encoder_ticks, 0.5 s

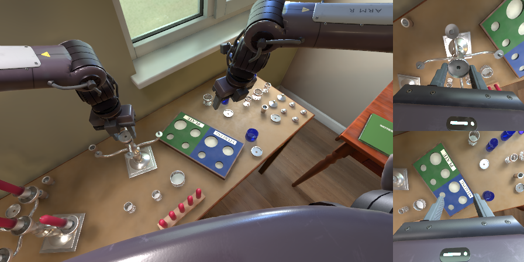R joints 114 51 -115 112 -68 1 -45, 506 -207 1050, 25 7 -97, 26 -97 0, 62. L joints 113 27 -127 99 -61 16 -25, 495 135 988, 0 0 -100, -9 -100 0, 46. Torso joints 800. Base. Camera 126 -18 1499, 54 -13 -83, -23 -97 0
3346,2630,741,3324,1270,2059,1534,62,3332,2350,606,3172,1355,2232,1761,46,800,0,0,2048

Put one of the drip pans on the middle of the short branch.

3345,2629,741,3322,1270,2059,1533,62,3295,2353,616,3159,1356,2204,1751,38,800,0,0,2048
